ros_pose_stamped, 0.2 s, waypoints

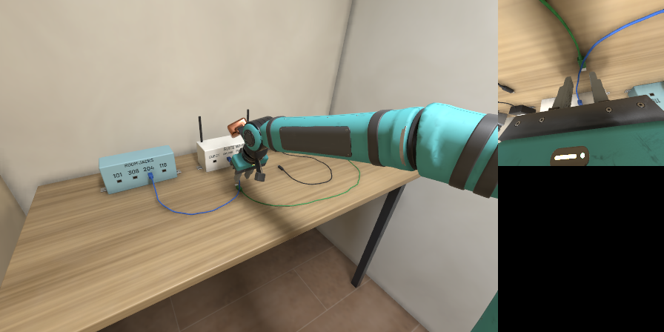R 726 -156 62, 44 -14 -89, 30 95 0, 32. Camera 280 341 498, 55 -66 -51, -76 -65 2
pose: {position: {x: 0.7262, y: -0.1564, z: 0.0617}, orientation: {x: 0.147, y: 0.960, z: -0.036, w: 0.234}}
gripper: {position: 0.0319}

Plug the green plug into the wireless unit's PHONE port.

pose: {position: {x: 0.7112, y: -0.1463, z: 0.0565}, orientation: {x: 0.143, y: 0.961, z: -0.034, w: 0.234}}
